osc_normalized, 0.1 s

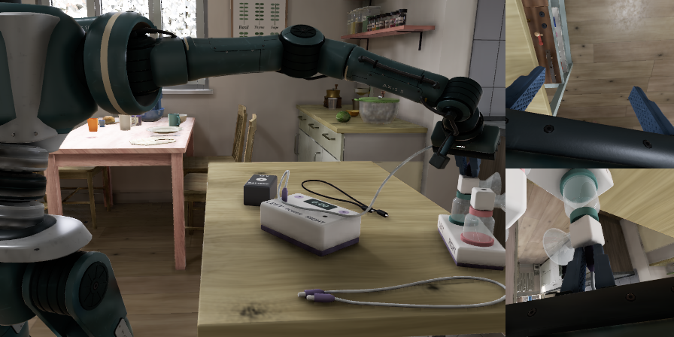R 243 -861 157, 61 -32 -73, 47 88 0, 12. L 414 -50 251, 0 0 -100, 0 100 0, 110. Base. Camera -712 -595 374, 95 19 -24, 20 -98 1

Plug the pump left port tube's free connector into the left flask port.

[0.000, 0.000, -0.003, -0.005, 0.002, -0.001, 0.50, 0.000, 0.000, 0.000, 0.000, 0.000, 0.000, -1.00, 0.000, 0.000, 0.000]
